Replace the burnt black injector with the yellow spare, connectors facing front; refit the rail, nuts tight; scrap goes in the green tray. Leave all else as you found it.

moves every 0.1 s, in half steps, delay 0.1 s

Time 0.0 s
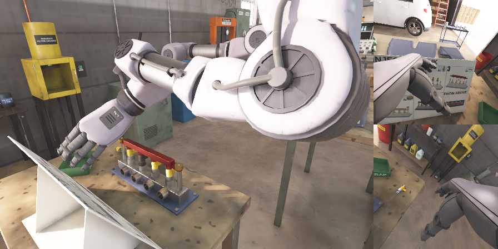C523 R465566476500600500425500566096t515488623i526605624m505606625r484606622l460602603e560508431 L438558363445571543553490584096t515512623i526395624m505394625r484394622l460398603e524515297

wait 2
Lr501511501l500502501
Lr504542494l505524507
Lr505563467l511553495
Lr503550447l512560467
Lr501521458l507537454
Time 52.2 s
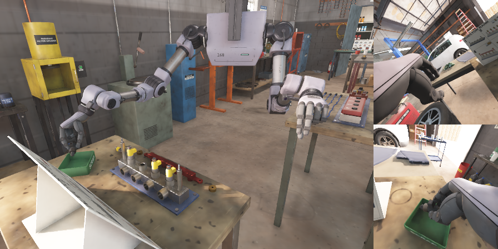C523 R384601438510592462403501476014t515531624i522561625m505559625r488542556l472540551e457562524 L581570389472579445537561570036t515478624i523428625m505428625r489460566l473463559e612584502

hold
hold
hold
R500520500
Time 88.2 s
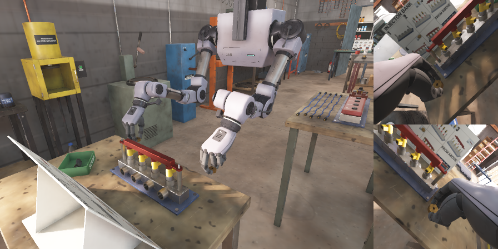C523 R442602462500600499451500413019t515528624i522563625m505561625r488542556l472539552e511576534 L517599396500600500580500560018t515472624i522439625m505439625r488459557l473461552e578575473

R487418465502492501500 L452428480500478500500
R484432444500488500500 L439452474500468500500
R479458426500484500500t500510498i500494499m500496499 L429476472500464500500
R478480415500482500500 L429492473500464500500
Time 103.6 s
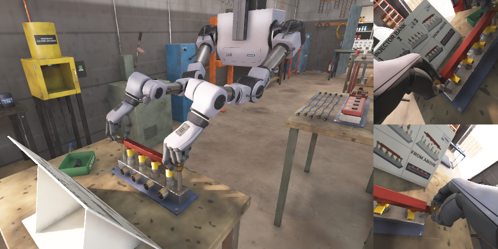C523 R434591434500600500414499449015t509530623i522561625m505560624r489540560l473538555e506553509 L490591385500600499591500542014t523467624i522438625m505439624r489460560l473462555e561553458

Rt512530488m500487494r500501497l500501498 Lt491470487r500499497l500499498
Rt512529488m500488494 Lt492471487i499516494m500511495
Rt506515496i499491497m500494497r500500499 Lt495486496i499508498m500506498r500500499
R503498499501502498500t499500500i500499500m500499500r500499502l500499501 L501498498t501500500i500499500m500501500r500500502l500501501
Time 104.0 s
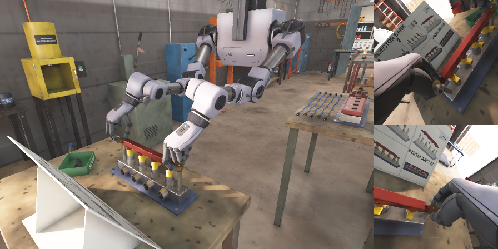C523 R434591434499600500414499450016t511530623i522562625m505559624r488541557l473539552e506552509 L490591385500600499591501542014t523467624i522437625m505438624r488459557l473462553e561553457

Rt499499500i500501500m500501500r500499502 L501496498t500501500m500499500
R503496499t500499500 L501494498
R503482499m500500499 L501482498t499500499i500498500m500499499
R501462498t501499499i500500499m500500499 L501464498t499501499i500498500m500499499
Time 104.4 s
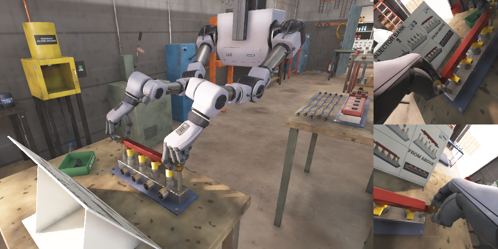C523 R434591434500600500413500450020t509528624i522564626m505562625r489540559l473538553e506552509 L490591385500600500591500541018t524469624i522436625m505436625r488459559l473463554e561552457

R497446505497494503500t501495500i500504499m500504499r500500501l500500501 L509448495498496504500t498505500i500495500m500495500r500501501l500500501
R492442518492484507500t503492501i501509500m500510501r500500504l500500503 L523440493496488509500t495510501i501492500m500491501r500501504l500500503
R487452532491476509500t503490501i501511500m500513501r500500505l500500504 L539448492491482514500t494512501i501489500m500488501r500501505l500500504
R488466536490470511500t503490501i501511500m500512501r500500505l500500504 L546458491490478517500t494512500i501489500m500488500r500500505l500500504
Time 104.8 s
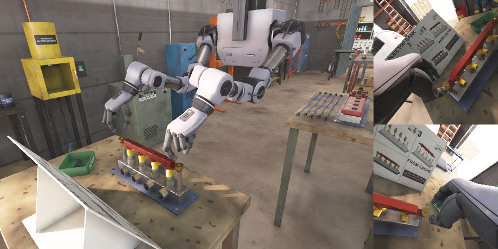C523 R433580436497600496417495444032t512522624i523570625m505568625r489540562l473538555e506553510 L493579384495600497589506546031t521476624i523429625m505430625r489460561l473463556e562553457

R486474535490470513500t502490500i501511500m500512500l500500503 L551468490489476519500t496512500i501489500m500488500
R487476538487470514500t502492500i501509500m500510500r500500502 L556468493487476523500t498509500i501492500r500500502l500500502
R488478541485470513500m500506500 L560472504485482524500
R493478543485472513500 L564474514484490526500t499502500
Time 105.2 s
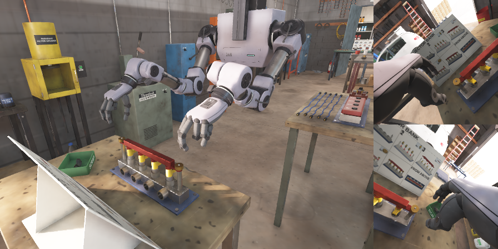C523 R430574444489598486432483428057t515511624i524583625m505583625r489540566l473538559e506561517 L504572382482597486578523558058t516489624i524417625m505416625r489460565l473463559e570564462

R497476549483474514500 L569476523483498527500
R505478555480478515500 L567480531481504526500
R513480563476482518500 L565484535481508526500
R522482567475486517500 L563486536482510525500
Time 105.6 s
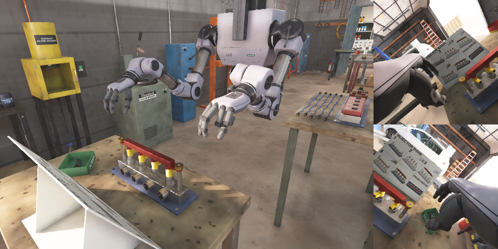C523 R430569454482594471449466421059t515510624i524584625m505584625r489540566l473538559e504570529 L517566387464589473571545554060t515491624i524416625m505416625r489460566l473463560e584577469

R528482568471488515500 L556488532484510521500
R529484566472490513500 L541490526488508516500
R524486557477492511500 L522494515492504512500
R517490545481492509500 L509498504497502505500
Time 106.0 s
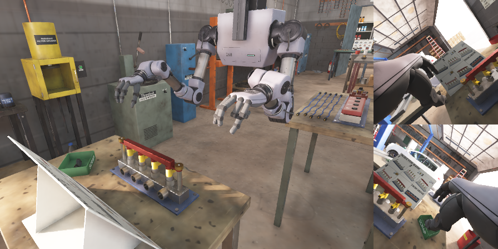C523 R435564467474584452461445426059t515510624i524584625m505584625r489540566l473538559e507582548 L527563393450580466566560544060t515491624i524416625m505416625r489460566l473463560e603584474

R512494527486494507500
R504498511
hold
hold
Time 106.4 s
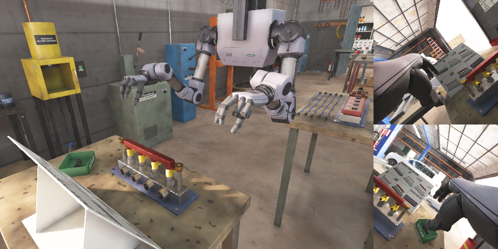C523 R437563472473579444466438429059t515510624i524584625m505584625r489540566l473538559e508585561 L528563393449579466565562544060t515491624i524416625m505416625r489460566l473463560e606585475

hold
hold
hold
hold
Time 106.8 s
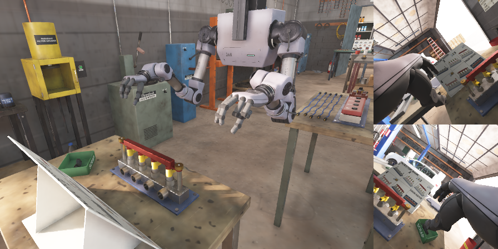C523 R437563472473579444465438429059t515510624i524584625m505584625r489540566l473538559e508585561 L527563393449579466566562544060t515491624i524416625m505416625r489460566l473463560e606585475

hold
hold
hold
hold
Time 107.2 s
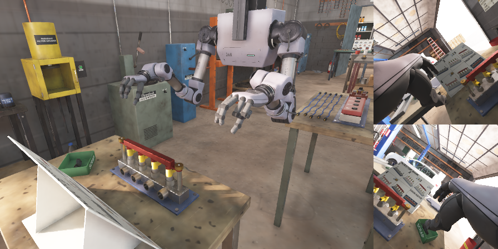C523 R437563472473579444465438429059t515510624i524584625m505584625r489540566l473538559e508585561 L527563393449579466566561544060t515491624i524416625m505416625r489460566l473463560e606585475

done
